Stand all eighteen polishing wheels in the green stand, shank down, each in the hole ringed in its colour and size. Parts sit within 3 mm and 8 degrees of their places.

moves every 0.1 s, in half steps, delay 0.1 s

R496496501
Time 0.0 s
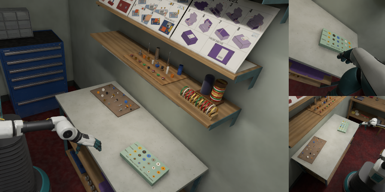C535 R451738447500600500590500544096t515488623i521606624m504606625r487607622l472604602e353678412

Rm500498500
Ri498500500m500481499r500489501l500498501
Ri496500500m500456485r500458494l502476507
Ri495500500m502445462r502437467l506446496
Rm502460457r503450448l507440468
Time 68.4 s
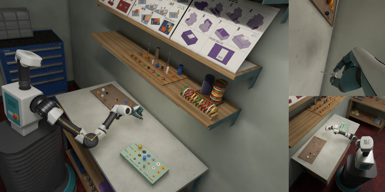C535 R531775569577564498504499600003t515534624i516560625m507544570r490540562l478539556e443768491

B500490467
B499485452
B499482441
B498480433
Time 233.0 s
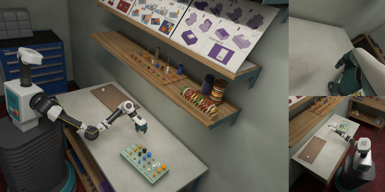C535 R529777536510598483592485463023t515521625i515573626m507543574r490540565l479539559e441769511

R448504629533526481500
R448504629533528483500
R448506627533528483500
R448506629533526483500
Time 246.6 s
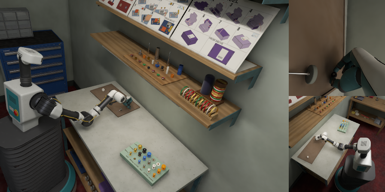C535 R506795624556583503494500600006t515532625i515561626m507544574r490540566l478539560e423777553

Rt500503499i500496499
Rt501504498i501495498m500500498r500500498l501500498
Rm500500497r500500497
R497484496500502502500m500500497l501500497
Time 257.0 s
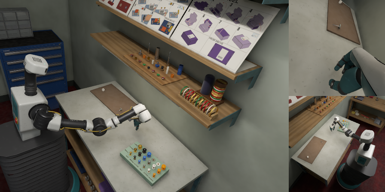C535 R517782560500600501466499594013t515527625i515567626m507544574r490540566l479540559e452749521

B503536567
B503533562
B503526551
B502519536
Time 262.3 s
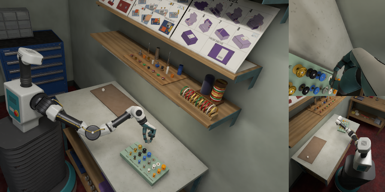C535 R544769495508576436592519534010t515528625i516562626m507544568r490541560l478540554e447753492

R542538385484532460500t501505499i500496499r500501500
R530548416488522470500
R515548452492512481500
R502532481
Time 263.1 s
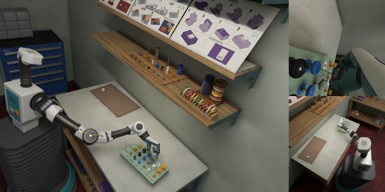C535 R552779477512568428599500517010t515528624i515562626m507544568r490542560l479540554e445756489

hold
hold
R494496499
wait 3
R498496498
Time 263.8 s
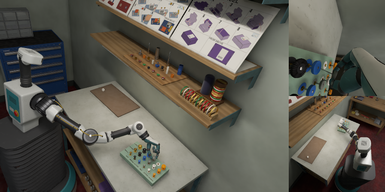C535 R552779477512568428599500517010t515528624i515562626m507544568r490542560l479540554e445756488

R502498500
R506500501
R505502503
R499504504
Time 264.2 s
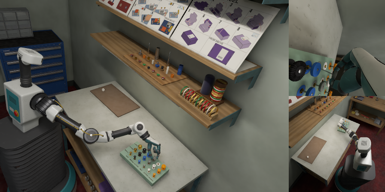C535 R553780477512568428599500517010t515528624i515562626m507544568r490542560l479540554e446757492

R495508503
R494506501
R495502503
R493496507
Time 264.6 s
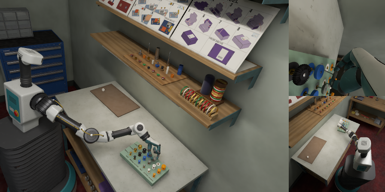C535 R553782478512568428599500517010t515528624i515562626m507544568r490542560l479540554e445758493

R494492511
R492490512
R492492512
R492494512
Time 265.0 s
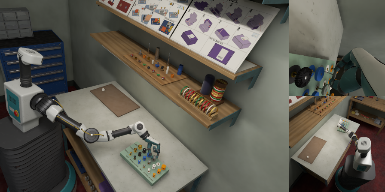C535 R553781480512568428599500517010t516529624i515562626m507544568r490542560l479540554e445758494

R494496511
R495496507
R496500501
R496502499
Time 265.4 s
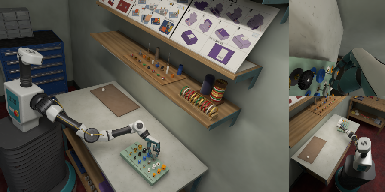C535 R553781482512568428599500517010t516529624i515562626m507544568r490542560l479540554e445759495

R496506499
R496508499
R494510499
R494508499
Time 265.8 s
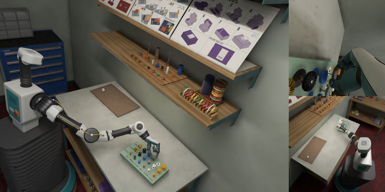C535 R553783481512568428599500517010t516529624i515562626m507544568r490542560l479540554e445760495

R496508501
R496506499
hold
hold
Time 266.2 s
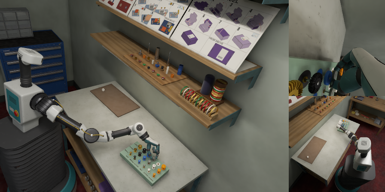C535 R553785481512568428599500517010t516529624i515562626m507544568r490542560l479540554e445760495

Rt500505499
R496494499t500502499i500498499
Rt500499500i500501500
R496492501t500497500i500502500
R494488501t500496500i500504500
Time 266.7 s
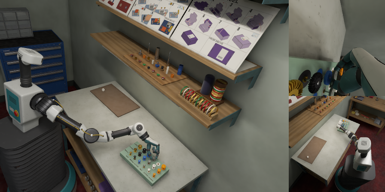C535 R553785481512568428599500517011t515528624i515563626m507544568r490542560l479540554e445760495

R493474507500498502500t500491500i500510500m500500502r500500502l500500502
R490462520501494504500t500494500i500508500
R477464560502482510500t500497500m500501503
R465476599503468516500m499500504r500500502l500500502
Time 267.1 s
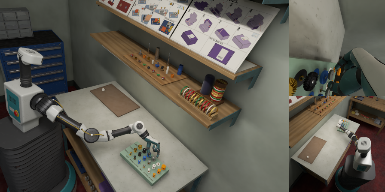C535 R552781484513568428598502519023t515520624i515572626m507544569r490542562l478540556e445759494

R455488623502462520500m499499504
R454492628504460520500m500500502r500500502l500500502
R453496630504460520500m500500501r500500502
R450496628504458518500m500500501
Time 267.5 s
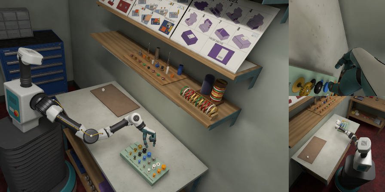C535 R545779505521571433591512540023t515520624i515573626m506543573r490541564l478540558e444762495

R450496626505460515500r500499501l501500501
R448496627505460515500
R448496625505460513500r500499501
R446498627504458511500l500499501
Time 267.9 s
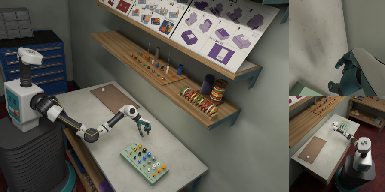C535 R535779533531576443572520566023t515520624i515573626m506543574r490541565l479540559e443768507

R446498625504458509500
R443498622504460509500
R443498620506460509500
R441498620506460509500
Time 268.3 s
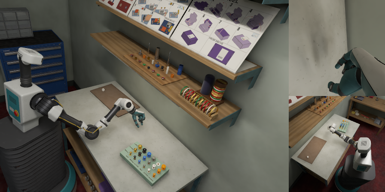C535 R527780555540579453552523582023t515520624i515573626m506543574r490540566l479539560e440772517

R439498621507458507500
R438500619507460505500
R436500617507460503500
R433498615507460503500
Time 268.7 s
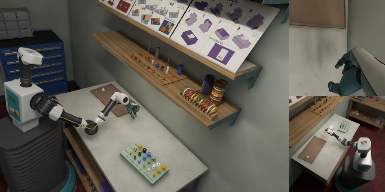C535 R514781582548583470524521595023t515520624i515573626m506543574r490540566l479539560e434776535

R433498613507460503500
R433500611507460503500
R429500614508458500500
R427500613508458500500
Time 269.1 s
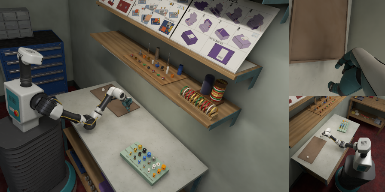C535 R502781605552584487496517599023t515520624i515573626m506543574r490540566l479539560e427777549

R424500611510460500500
R424500609510460498500
R424500607512460498500
R420502608512460498500
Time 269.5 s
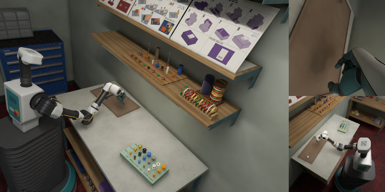C535 R487782628553584507470511595023t515520624i515573626m506543574r490540566l479539560e418776560

R417502604511460496500
R417500602511460496500
R414502601513460495500
R414502599513460493500
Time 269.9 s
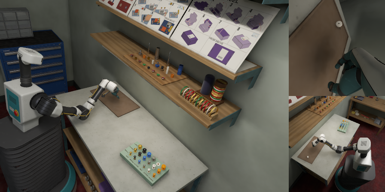C535 R471783650550582528445505584023t515520624i515573626m506543574r490540566l479539560e410773570

R409504596515460493500
R407502594515460493500
R406504592517460493500
R410502588515462493500
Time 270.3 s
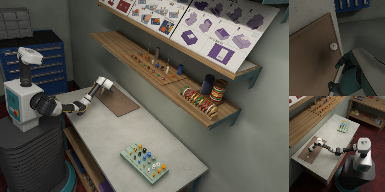C535 R456784667545577546427502569023t515520624i515573626m506543574r490540566l479539560e404771576

R422504569513468495500
R442500548511478496500
R468500523
R487498507
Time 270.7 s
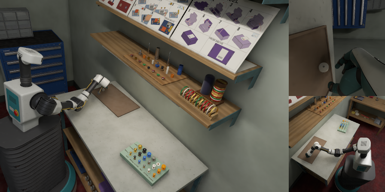C535 R441785682536570561414499551023t515520624i515573626m506543574r490540566l479539560e399766581

R496498499500498500500
hold
hold
hold
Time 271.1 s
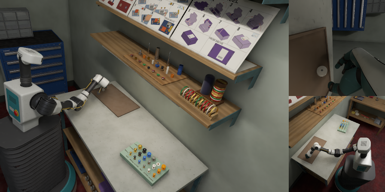C535 R439785683535570563413499550023t515520624i515573626m506543574r490540566l479539560e399766581

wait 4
R496510493
R493524487500498498500
R493534485500496498500
R494532489
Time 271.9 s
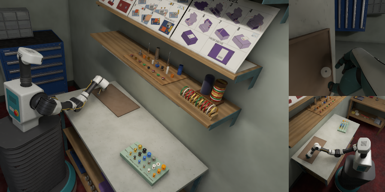C535 R439789681535570563413500549023t515520624i515573626m506543574r490540566l479539560e398769580

R497524495
R497516496
R498506498
hold
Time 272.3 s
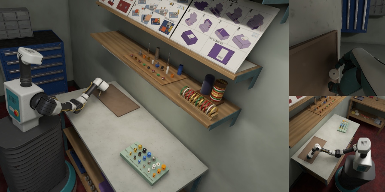C535 R439794681535570563412500548023t515520624i515573626m506543574r490540566l479539560e398771579

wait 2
Rt500505500i500494500
hold
Rt500505500i500494500
Rt500504500i500494500
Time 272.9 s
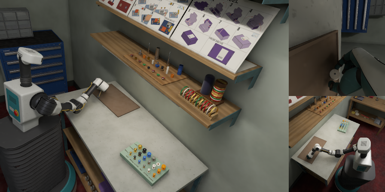C535 R439794681535570563412500548016t515525624i515568626m506543574r490540566l479539560e398770579

Rt500504500i500494500
Rt499500500i500498500
Rt500504499i500495498m500500499r500500499l500500499
Rt501508498i501491497m500500497r500500497l501500497
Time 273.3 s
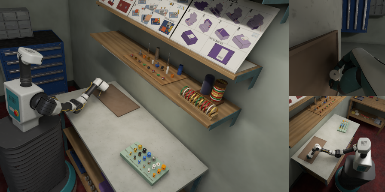C535 R439794681535570563412500548014t515526625i515565626m506543574r490540566l479539560e398770579

R499486496i501492498
R506464489501504504500t501509498m500500497r500500497l501501497
R524446469502514512500m500500497r500500497l501500497
R551440441503530524500i501493498m500500497l500500498
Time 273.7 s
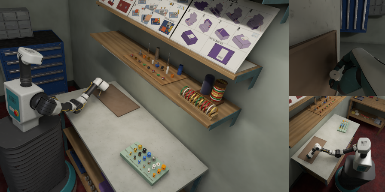C535 R440790680534570563413498550011t515528624i516563625m506544571r491540562l479539556e399771578

R573446416502542532500m500500497r500500497l500500498
R581454406503546536500
R581462406504548538500m500500497r499501497l500501498
R581466408504548538500
